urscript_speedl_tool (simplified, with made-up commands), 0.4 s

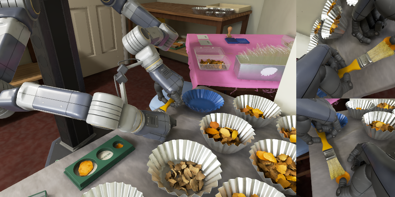R 13 404 502, -3 81 59, 100 0 4, 26, tips 16 19 107, 16 75 107, 6 44 74, -10 40 66, -22 39 60. L 68 375 585, 16 97 16, -74 0 68, 4, tips 18 -33 107, 18 -58 108, 6 -45 62, -10 -43 56, -22 -42 51. Base. Camera 405, -1 51 86, 100 2 0

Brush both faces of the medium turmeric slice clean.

right: speedl(in_tool([0.000, 0.000, 0.000, 0.00, 0.00, 0.00]), a=5)
right: rq_move(188)
right: set_thumb([0.000, 0.000, 0.000])
right: set_index([0.000, 0.000, 0.000])
right: set_middle([0.000, 0.000, 0.000])
right: set_ring([0.000, 0.000, 0.000])
right: set_little([0.000, 0.000, 0.000])
left: speedl(in_tool([-0.011, -0.029, -0.014, 0.00, 0.00, 0.00]), a=5)
left: rq_move(255)
left: set_thumb([0.000, 0.000, 0.000])
left: set_index([0.000, 0.000, 0.000])
left: set_middle([0.000, 0.000, 0.000])
left: set_ring([0.000, 0.000, 0.000])
left: set_little([0.000, 0.000, 0.000])
set_base([0.000, 0.000, 0.000])
